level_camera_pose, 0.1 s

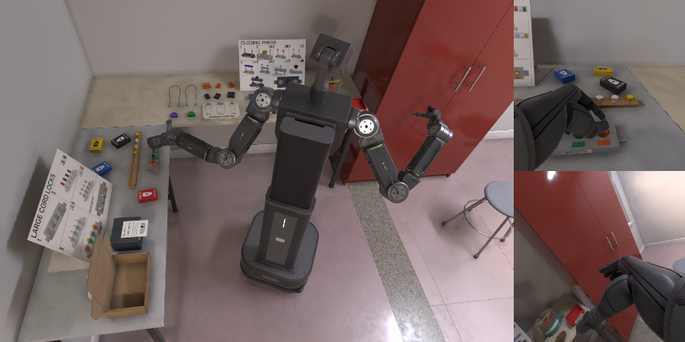R 810 943 1186, -44 32 84, 88 -1 47, 81, tips 13 -10 103, 18 89 104, 3 90 105, -11 90 102, -24 88 86. L -458 1251 1223, -26 74 62, 92 0 39, 0, tips 13 -32 104, 14 -48 105, 6 -37 56, -8 -34 50, -18 -34 45. Base. Camera 1309, 5 77 64, 100 -6 0
R703736546456532584588499547081t500500500i500500500m500500500r500500500l500500500 L386813556474574562592500539000t500500500i500500500m500500500r500500500l500500500 B500500500

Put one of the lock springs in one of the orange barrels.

R702736547456532584588499547081 L386814556474574562592500539000t500496499i501504499r500500501l500500501
